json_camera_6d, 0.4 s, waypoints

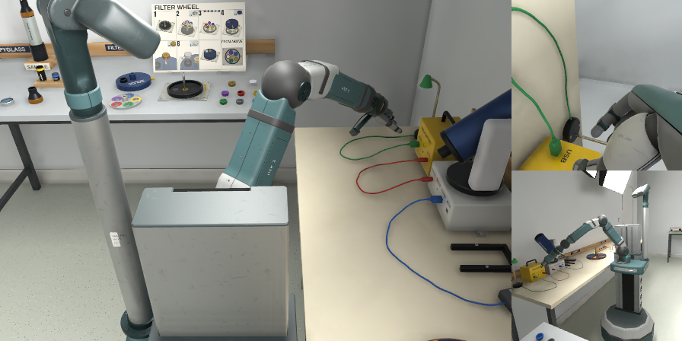R 418 -135 1406, 76 51 40, -6 -56 83, 20, tips 15 23 124, 15 71 125, 7 44 74. Base. Camera 843, -3 -82 -57
{"arm": {"position": [0.418, -0.135, 1.406], "rotation": [-0.649, 0.653, 0.391, -0.059, -0.555, 0.829], "gripper": 0.020, "thumb": [0.015, 0.023, 0.124], "index": [0.015, 0.071, 0.125], "middle": [0.007, 0.044, 0.074]}, "base": [0.000, 0.000, 0.000]}

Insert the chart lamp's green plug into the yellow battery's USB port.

{"done": true}
